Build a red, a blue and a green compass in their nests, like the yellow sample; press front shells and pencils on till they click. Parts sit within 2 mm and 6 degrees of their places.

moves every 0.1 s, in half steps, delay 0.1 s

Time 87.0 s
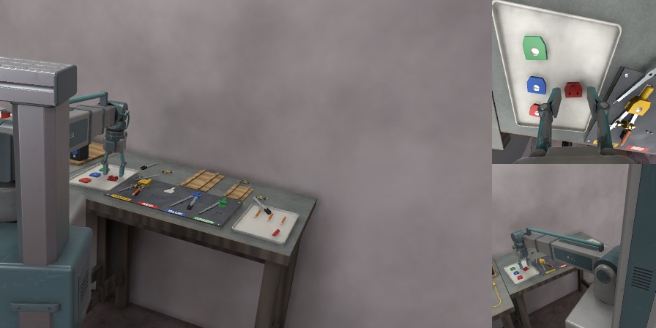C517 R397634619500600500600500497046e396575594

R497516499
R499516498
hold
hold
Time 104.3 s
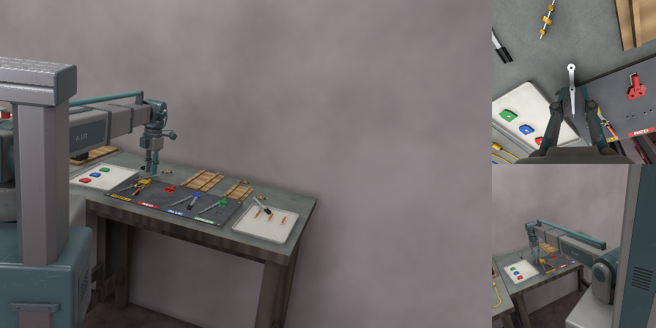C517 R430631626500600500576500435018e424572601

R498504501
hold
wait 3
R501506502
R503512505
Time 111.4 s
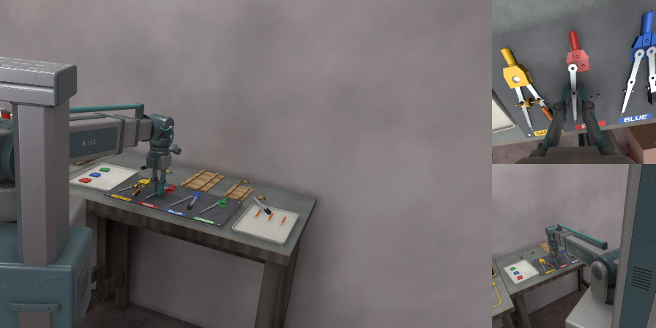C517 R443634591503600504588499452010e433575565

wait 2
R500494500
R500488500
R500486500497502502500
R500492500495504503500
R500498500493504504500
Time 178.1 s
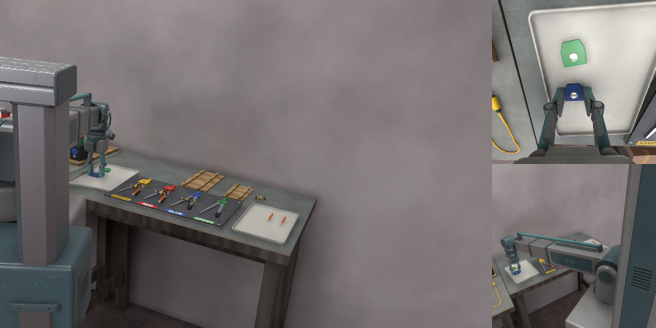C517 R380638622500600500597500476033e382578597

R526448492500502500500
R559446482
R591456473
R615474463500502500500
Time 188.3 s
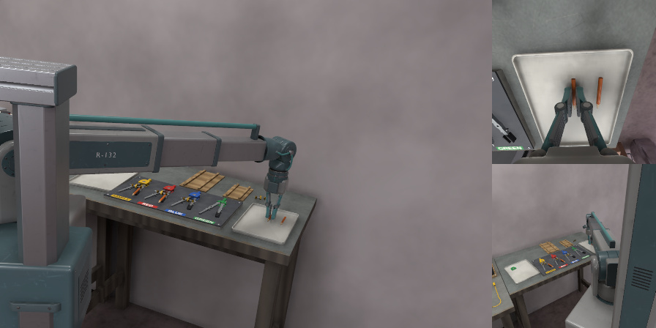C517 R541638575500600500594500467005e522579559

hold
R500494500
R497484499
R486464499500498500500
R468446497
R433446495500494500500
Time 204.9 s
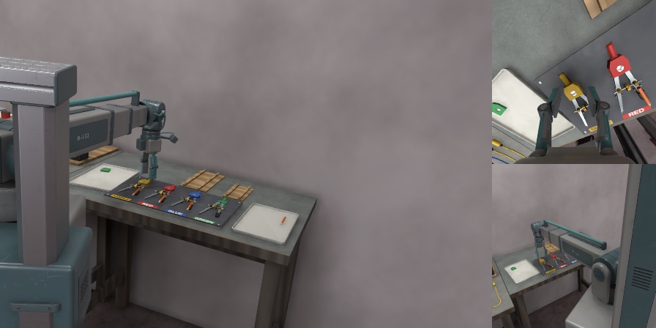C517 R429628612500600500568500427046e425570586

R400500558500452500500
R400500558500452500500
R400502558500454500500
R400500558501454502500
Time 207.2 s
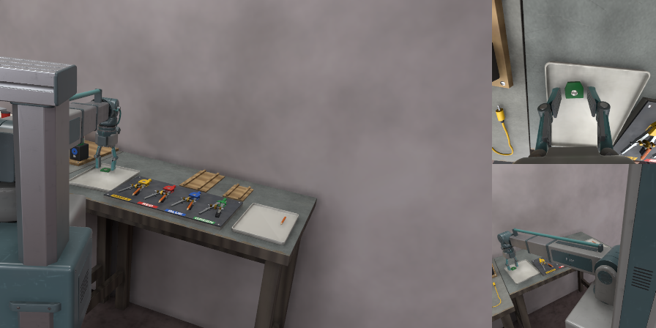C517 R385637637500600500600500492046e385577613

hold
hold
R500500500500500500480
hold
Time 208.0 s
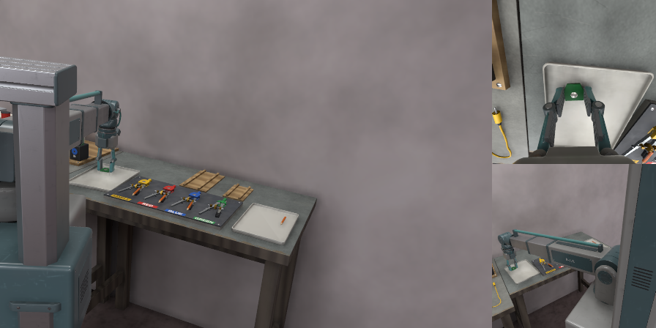C517 R385638637500600500600500492033e386579613

hold
R500500500500500500490
hold
hold
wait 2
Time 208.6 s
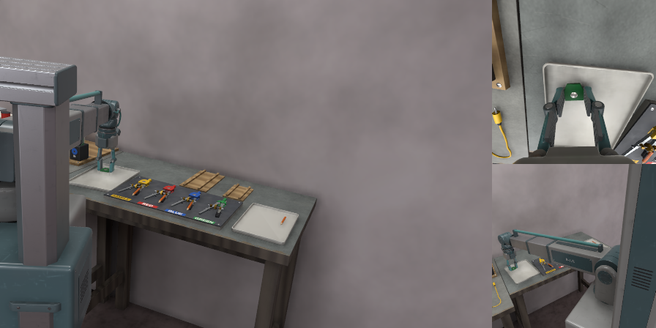C517 R385638637500600500600500492033e386579613

hold
R500494500
R502484499
R512464493
R529448486
R560446472500504500500
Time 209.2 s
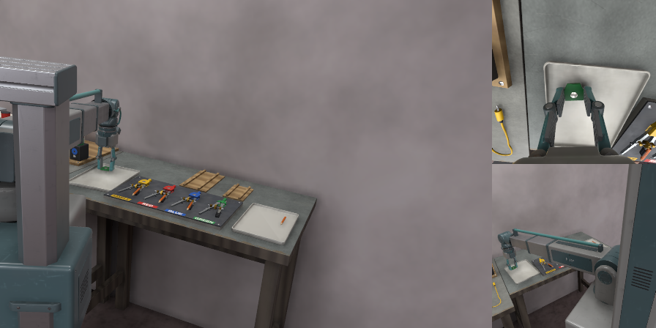C517 R385636637500600500600500492033e386577612

R589458458500506500500
R612478449500508500500
R622490443500508500500
R624498442499508498500
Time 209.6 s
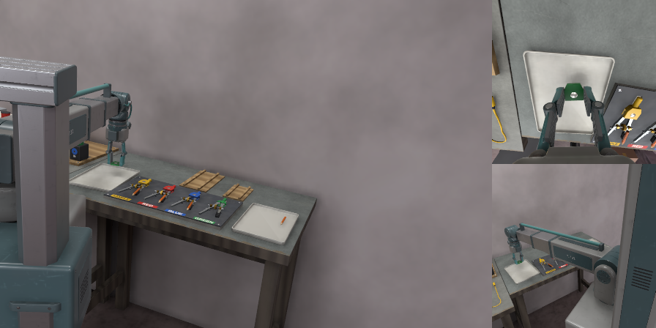C517 R398628631500600500599501489033e397570606

R625500441499508498500
R625500441499508498500
R625500441500508500500
R624500442500508500500
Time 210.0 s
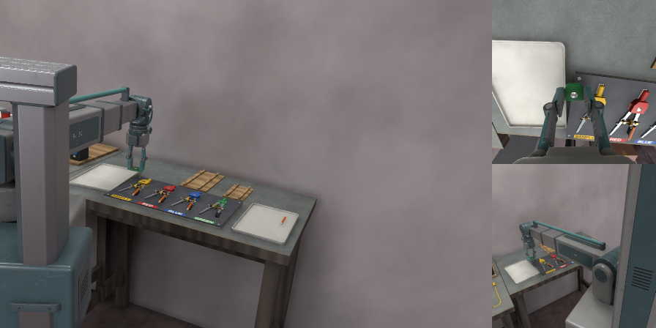C517 R419628621500600500599500484033e415570597

R624500442499508498500
R625500444499508498500
R625500444499508498500
R624500442
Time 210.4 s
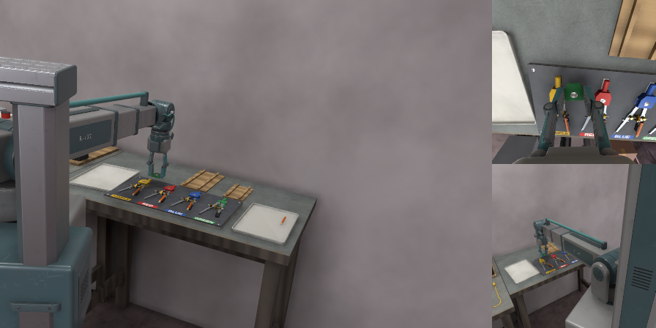C517 R441628612500600500598500479033e433570588

R624500442499506498500
R624500442499508498500
R624500442500510500500
R624500442500508500500
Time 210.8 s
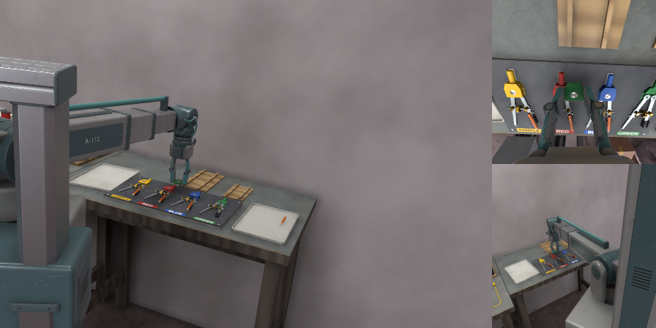C517 R462628602500600500597500476033e451570579

R624500442500508500500
R620500444499508498500
R615500447499508498500
R599506455
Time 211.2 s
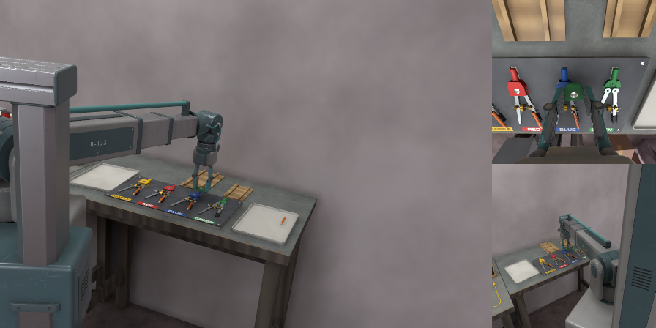C517 R483628592499600500596501471033e470570571

R578514464499504498500
R550522478
R526524489
R510520497
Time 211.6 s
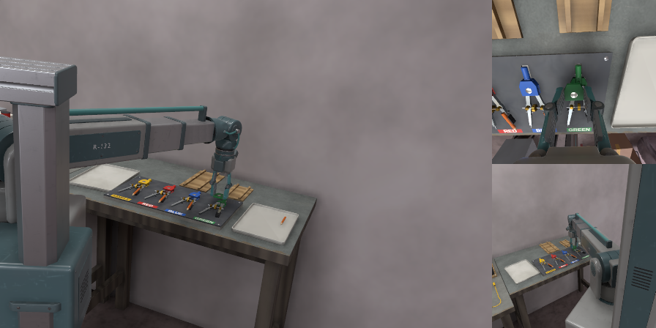C517 R497630585500600500595500468033e482571566

hold
R502506499
hold
hold
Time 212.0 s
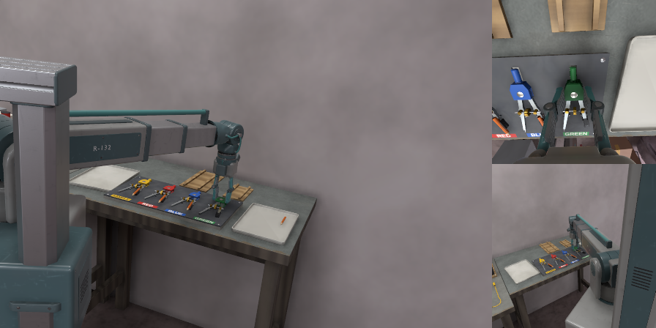C517 R499632585500600499595500468033e483574566

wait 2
R498504501
R500508500
R500510500
R500508500
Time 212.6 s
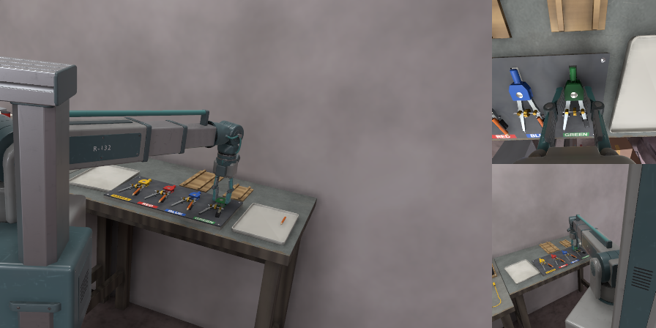C517 R499633585500600499595500468033e483574566

R500506500
R500506500
hold
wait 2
R500508500
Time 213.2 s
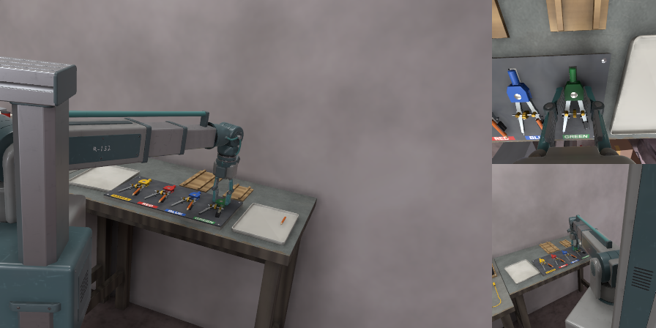C517 R499634585500600500595500468033e483575566

R500512500
R500516500
R500520500
R500522500
hold
R500522500
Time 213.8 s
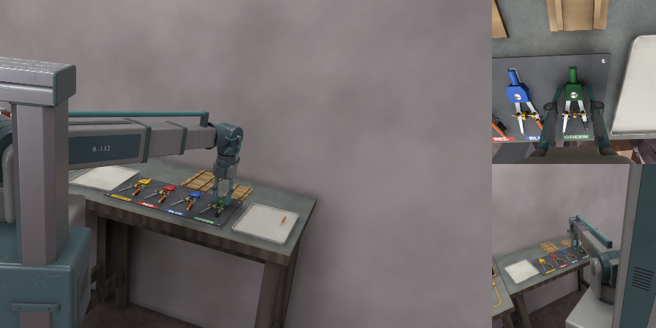C517 R499634585500600500595500468033e483575566

hold
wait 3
R500516500
R500508500
R500504500
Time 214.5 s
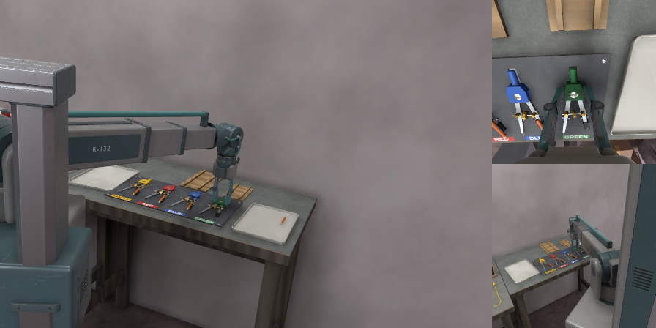C517 R499634585500600500595500468033e483575566

R500500500
hold
R500500500500502500510
R500500500500502500508
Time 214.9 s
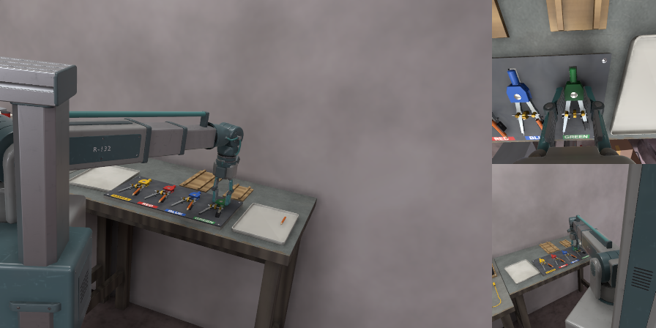C517 R499634585500600500595500468033e483575566

hold
hold
hold
hold
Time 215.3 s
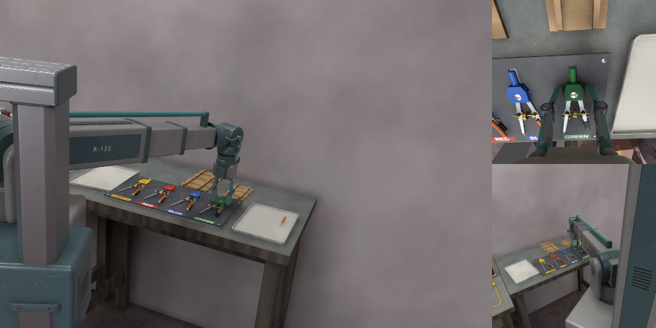C517 R499634585500600500594500467041e483575566

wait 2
R500492500
R502484499
R520472495
R544468488500500500474
R579474480
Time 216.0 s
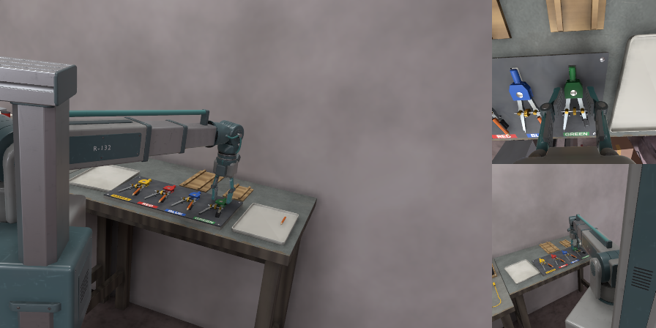C517 R499632585500600500594500467041e483573566

R604486472
R620494468
R628498465
R628500465
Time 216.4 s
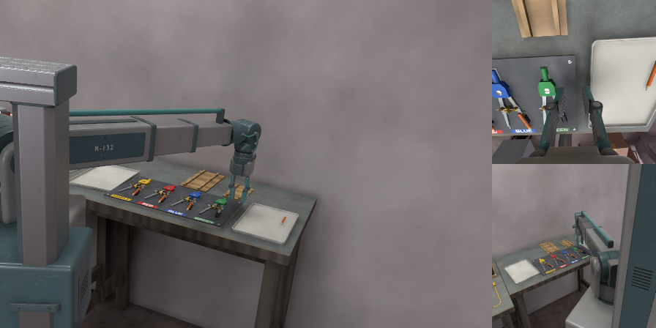C517 R515628581500600500594500467023e497570563

R628502465
R624502467
R616506470
R596514474
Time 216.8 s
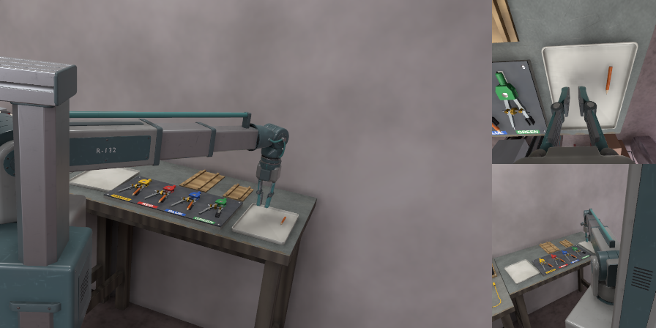C517 R536628575500600500594500467015e518570559

R576526479
R546530487
R524528493
R508520498
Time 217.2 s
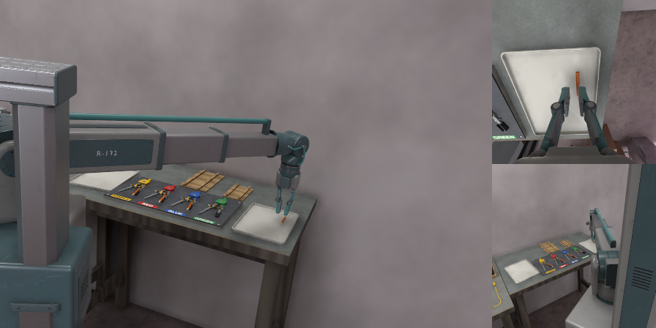C517 R551632571500600500594500467015e531573556

R502512499
R502506499
hold
hold
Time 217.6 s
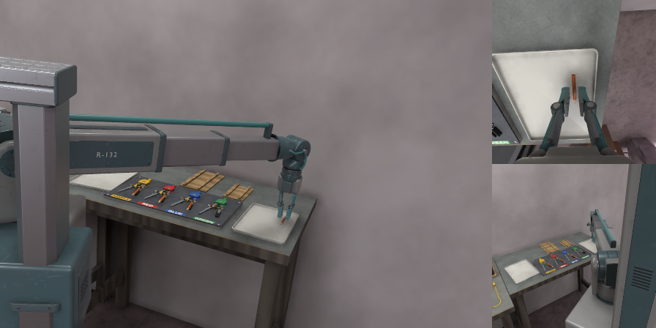C517 R552634571500600500594500467015e532576556

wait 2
R499508503
R499516503
R499520503
R501518502
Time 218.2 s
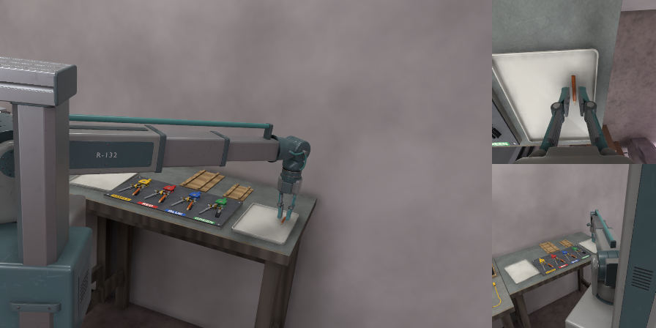C517 R552636571500600500594500467015e532577556

hold
hold
hold
R500500500500498500492
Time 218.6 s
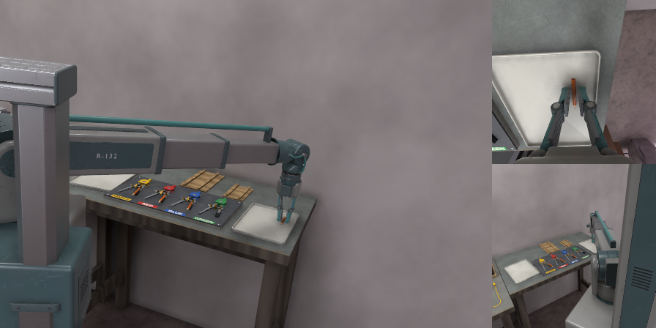C517 R552638571500600500594500467015e532579557

hold
hold
hold
R500500500500500500497
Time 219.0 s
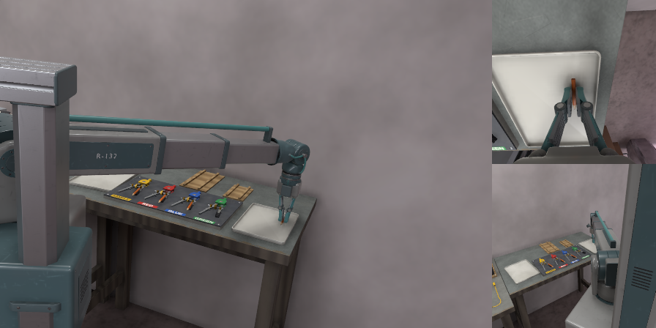C517 R552638571500600500595500468006e532579557

hold
hold
hold
hold
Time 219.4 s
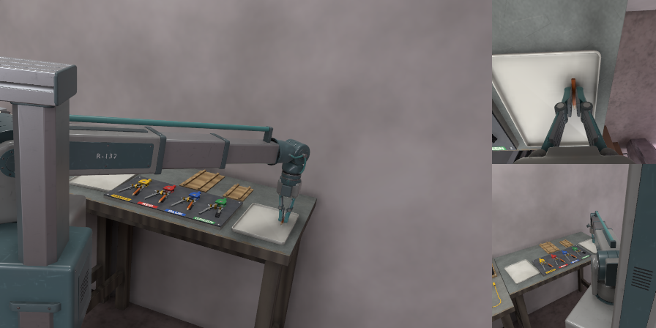C517 R552638571500600500595500468005e532579557

hold
R500494500
R497484499
R487464498
R471446494500498500500
R436446489500494500500
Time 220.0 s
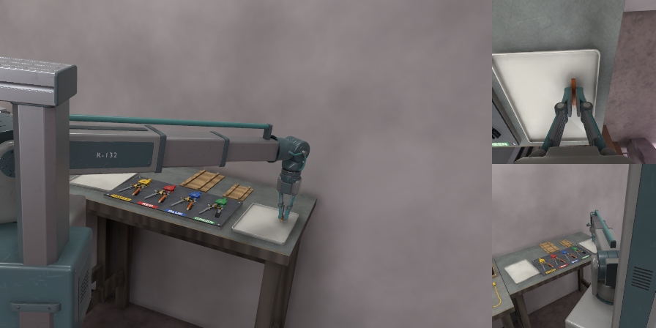C517 R551634571500600500595500468005e531577556

R402460483500490500500
R377478479500488500500
R369490477500486500500
R366498476501486502500
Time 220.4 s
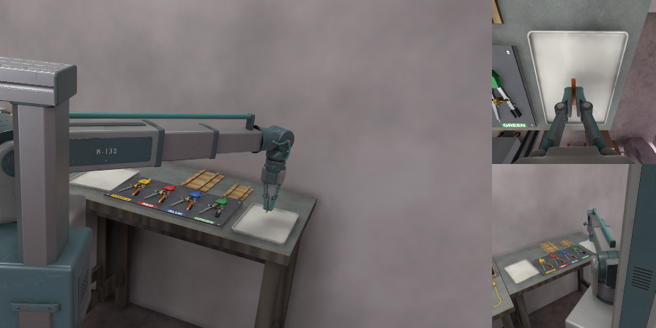C517 R535628568500600500596499473005e518570553

R364500477501486502500
R369500477501488502500
R374502478500488500500
R392506481500490500500
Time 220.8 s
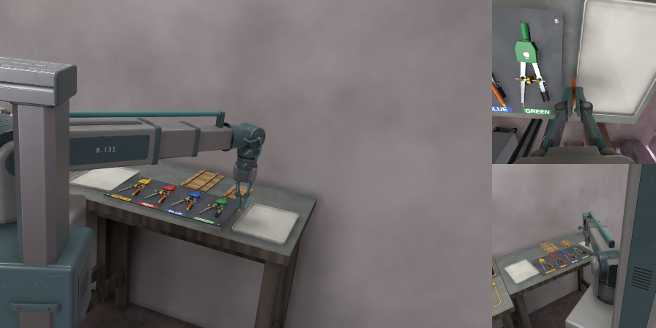C517 R512627564500600500598500481005e496570548

R413512486500490500500
R444518491
R469522495
R487520498
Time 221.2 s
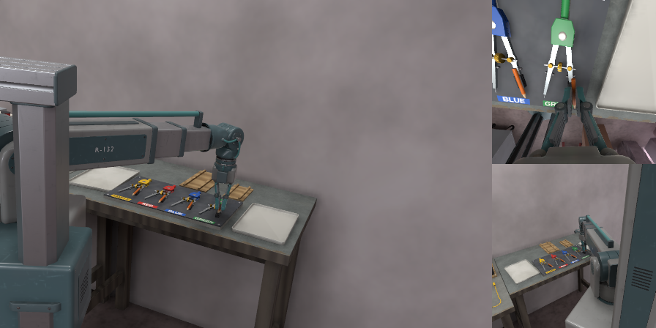C517 R498630562501600500599499486005e481571544

hold
R500506500
hold
hold
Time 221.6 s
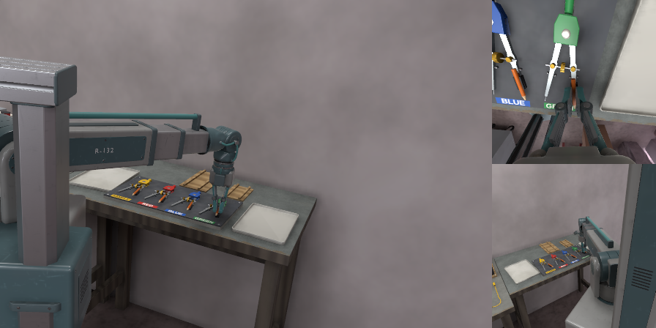C517 R497632562500600500599500486005e479573543

R500500500
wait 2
R500502500
R500504500498498501500
R500506500
R500506500
R500504500500500500500
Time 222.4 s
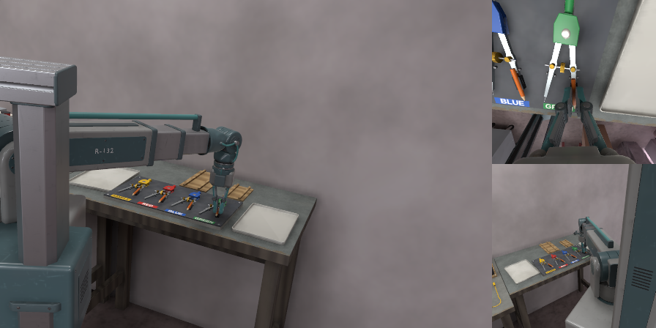C517 R497632562500600500599500487005e480573544

hold
hold
R500500500500500500505
hold
hold
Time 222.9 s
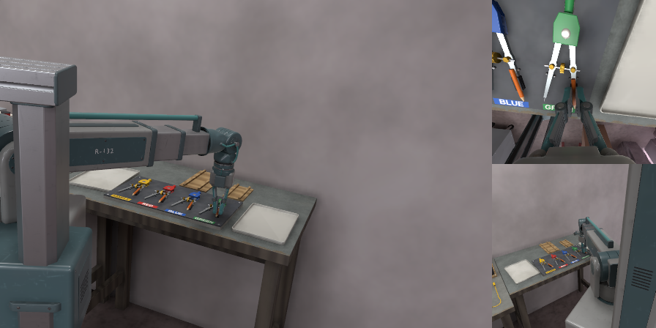C517 R497633562500600500599500487005e480574544

hold
hold
R500498500
R500496500
hold
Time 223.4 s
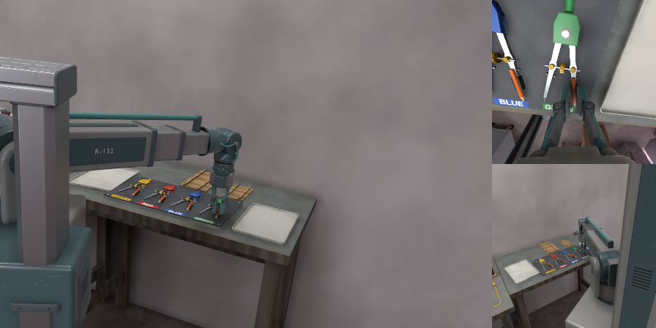C517 R497633562500600500599500487011e480574544

R500498500500500500489
hold
hold
hold
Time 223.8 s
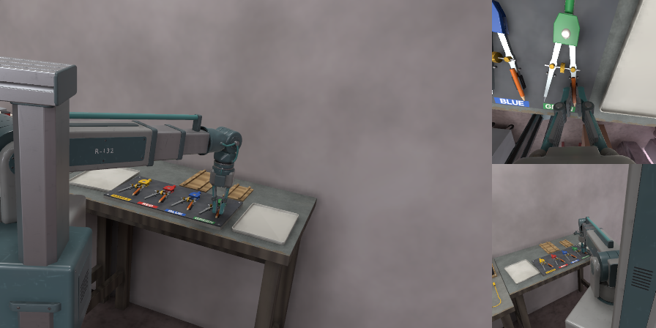C517 R497632562500600500599500487005e480574544

hold
R500502500
R500506500
R500510500
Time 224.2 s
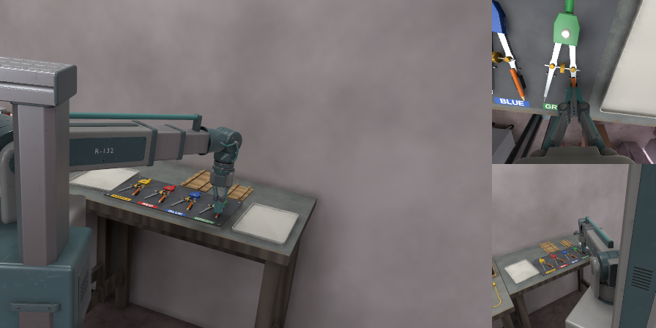C517 R497632562500600500599500487000e480574544

R500514500
R500518500
R500522500
R500524500
